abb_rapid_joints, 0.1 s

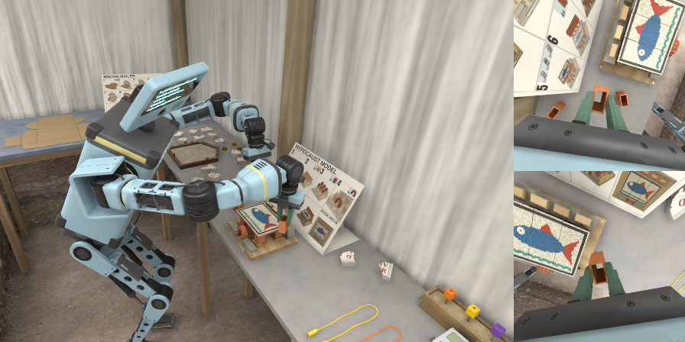R joints 126 25 -91 62 -84 96 -29, 636 -205 1005, 0 0 -100, 91 -40 0, 23. L joints 134 31 -99 96 -77 75 8, 542 93 1017, 13 -20 -97, -83 -56 1, 23. Torso joints 403. Base. Camera 531 -1187 1738, 0 88 -48, 100 2 4
T_ROB_R: MoveAbsJ [125.5,25.0,-91.4,62.2,-84.2,95.8,-28.8], vmax, fine, tool0;
T_ROB_R: g_MoveTo 23.2;
T_ROB_L: MoveAbsJ [133.9,31.0,-98.7,96.0,-77.0,74.9,8.3], vmax, fine, tool0;
T_ROB_L: g_MoveTo 23.2;
Set_torso [403.4];
Set_base [0.0,0.0,0.0];

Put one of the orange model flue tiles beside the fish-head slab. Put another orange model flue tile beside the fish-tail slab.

T_ROB_R: MoveAbsJ [125.5,25.0,-91.5,62.3,-84.2,95.9,-28.7], vmax, fine, tool0;
T_ROB_R: g_MoveTo 17.1;
T_ROB_L: MoveAbsJ [134.0,31.2,-98.7,96.2,-77.0,74.8,8.3], vmax, fine, tool0;
T_ROB_L: g_MoveTo 17.1;
Set_base [16.0,-28.4,-1.6];
